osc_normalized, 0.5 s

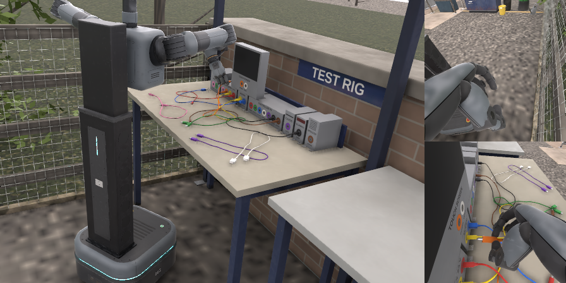R 606 -189 968, 41 -25 -88, -77 -61 -19, 0, tips 17 34 107, 25 55 109, 6 45 64, -14 42 56. L 282 439 991, 5 47 -88, 97 18 15, 18, tips 17 -22 108, 26 -71 109, 6 -44 74, -13 -41 66. Base. Camera -1253 -1206 1568, 79 46 -41, 53 -85 7

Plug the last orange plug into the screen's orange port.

[-0.052, -0.211, -0.038, 0.005, 0.000, 0.030, 1.00, -0.005, -0.039, 0.021, 0.006, 0.033, 0.021, 0.000, 0.000, -0.006, 0.000, 0.006, 0.001, 0.000, 0.000, 0.000, 0.000, 0.000, 0.000, 0.62, 0.000, 0.000, 0.000, 0.000, 0.000, 0.000, 0.000, 0.000, 0.000, 0.000, 0.000, 0.000, 0.000, 0.000, 0.000]
